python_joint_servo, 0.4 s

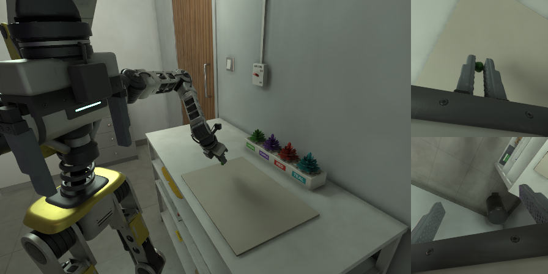R joints 145 48 -114 110 -51 97 -124, 349 -203 450, 0 0 -100, 0 100 0, 110. L joints 43 84 -85 126 -151 78 126, 304 439 81, 23 49 -84, 90 -43 0, 14. Torso joints 468. Base. Camera 583 -373 583, -37 83 -41, 92 38 -5
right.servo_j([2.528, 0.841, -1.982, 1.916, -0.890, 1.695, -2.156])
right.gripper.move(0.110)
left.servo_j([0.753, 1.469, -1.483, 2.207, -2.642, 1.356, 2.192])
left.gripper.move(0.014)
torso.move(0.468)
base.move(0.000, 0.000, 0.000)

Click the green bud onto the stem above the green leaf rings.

left.servo_j([0.788, 1.622, -1.408, 1.999, -2.492, 1.067, 1.864])
left.gripper.move(0.000)
